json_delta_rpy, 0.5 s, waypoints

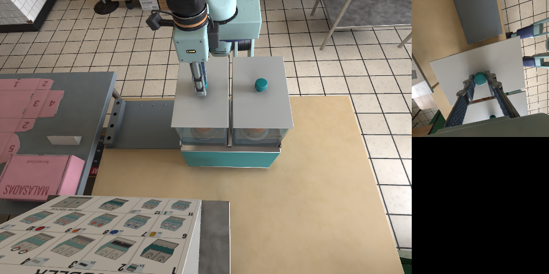R 482 -40 361, -1 1 -100, -100 1 1, 30. Base. Camera 829 21 780, -41 -9 -91, -5 100 -7

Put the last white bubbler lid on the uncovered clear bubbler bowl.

{"arm": {"position": {"x": 0.1, "y": -0.1, "z": -0.8}, "grip": 0.33}, "base": {"forward": 0.1, "left": 0.0, "turn_left": 0.0}}
